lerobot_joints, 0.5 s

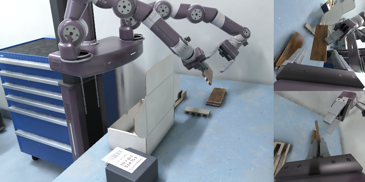R joints -40 21 80 34 -86 -27 -167, 432 252 175, 21 76 -62, 76 27 59, 11. L joints 36 78 8 36 -146 -109 -93, 463 332 179, -26 -83 -49, -67 -21 71, 85. Torso joints 776. Base. Camera 874 -867 571, -55 73 -40, 81 59 -5
{"right_j1.pos": -39.9, "right_j2.pos": 20.6, "right_j3.pos": 80.5, "right_j4.pos": 34.4, "right_j5.pos": -86.0, "right_j6.pos": -26.6, "right_j7.pos": -166.5, "right_grip.pos": 12, "left_j1.pos": 35.6, "left_j2.pos": 78.0, "left_j3.pos": 8.4, "left_j4.pos": 36.2, "left_j5.pos": -146.1, "left_j6.pos": -108.6, "left_j7.pos": -93.0, "left_grip.pos": 91, "t1.pos": 775.9, "forward.pos": 0.0, "left.pos": 0.0, "turn_left.pos": 0.0}

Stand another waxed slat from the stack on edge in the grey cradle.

{"right_j1.pos": -41.2, "right_j2.pos": -4.5, "right_j3.pos": 90.3, "right_j4.pos": 59.2, "right_j5.pos": -89.6, "right_j6.pos": -27.7, "right_j7.pos": -147.4, "right_grip.pos": 0, "left_j1.pos": 44.4, "left_j2.pos": 56.2, "left_j3.pos": 33.8, "left_j4.pos": 44.1, "left_j5.pos": -148.0, "left_j6.pos": -81.9, "left_j7.pos": -143.2, "left_grip.pos": 91, "t1.pos": 781.1, "forward.pos": 0.0, "left.pos": 0.0, "turn_left.pos": 0.0}
